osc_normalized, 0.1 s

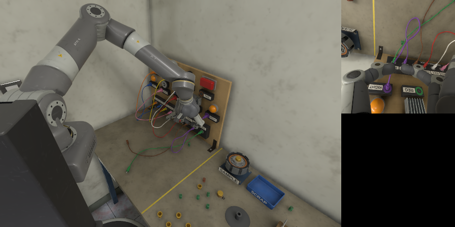R 363 -481 212, 24 -19 -95, 68 74 2, 11, tips 0 -18 158, 30 122 159, 0 16 160, -30 120 161. Base. Camera -367 -329 798, 82 -6 -58, -7 -100 0

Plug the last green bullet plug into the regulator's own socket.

[-0.037, 0.126, -0.029, 0.034, 0.054, 0.085, 0.93, 0.000, 0.000, 0.000, 0.000, 0.000, 0.000, 0.000, -0.006, 0.000, 0.000, 0.000, 0.000, 0.000, 0.000, 0.000]
